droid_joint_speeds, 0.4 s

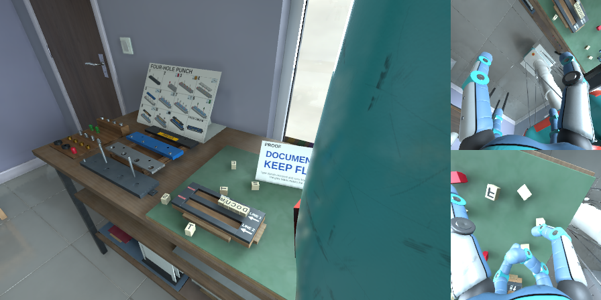R joints -49 70 -34 133 12 -52 -6, -1 -390 87, 0 0 -100, 52 86 0, 73, tips 0 -104 100, 22 0 123, 0 -17 79, -22 0 123. L joints 103 16 -68 89 -78 95 4, 347 -67 477, 0 0 -100, 0 -100 0, 126, tips 0 73 123, 73 0 123, 0 -73 123, -73 0 123. Torso joints 650. Base. Head -60 32. Camera 120 -78 466, 42 -73 -53, -87 -50 0

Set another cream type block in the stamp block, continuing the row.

[0.12, 0.19, -0.24, -0.04, -0.10, 0.21, -0.46, 0.42, 0.000, 0.000, 0.000, 0.000, 0.000, 0.000, 0.000, 0.000, 0.000, 0.000, 0.000, 0.000, 0.00, 0.00, 0.00, 0.00, 0.00, 0.00, 0.00, 0.00, 0.000, 0.000, 0.000, 0.000, 0.000, 0.000, 0.000, 0.000, 0.000, 0.000, 0.000, 0.000, 0.000, 0.000, 0.000, 0.000, 0.00, 0.00]
